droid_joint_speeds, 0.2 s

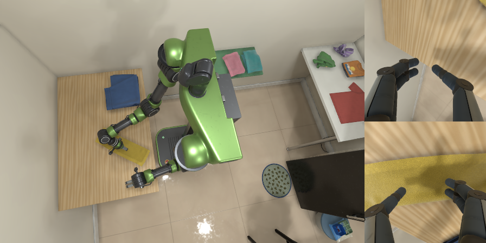R joints -23 19 67 33 -105 63, 493 10 63, 4 -3 -100, 80 -60 5, 79, tips 0 -49 146, 12 48 147, -12 48 147. L joints 12 -16 120 0 -106 -4, 429 289 142, 61 8 -79, -78 -11 -61, 26, tips 0 22 146, 12 -21 146, -12 -21 146. Torso joints 748. Base. Camera 205 300 1524, -13 -27 -95, -98 18 9

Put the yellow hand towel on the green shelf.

[0.03, 0.04, -0.28, 0.02, 0.18, -0.17, 0.37, 0.000, 0.000, 0.000, 0.000, 0.000, 0.000, 0.000, 0.000, 0.000, 0.00, -0.01, 0.01, 0.00, 0.00, 0.00, 0.79, 0.000, 0.000, 0.000, 0.000, 0.000, 0.000, 0.000, 0.000, 0.000, 0.000, 0.000, 0.000, 0.00]
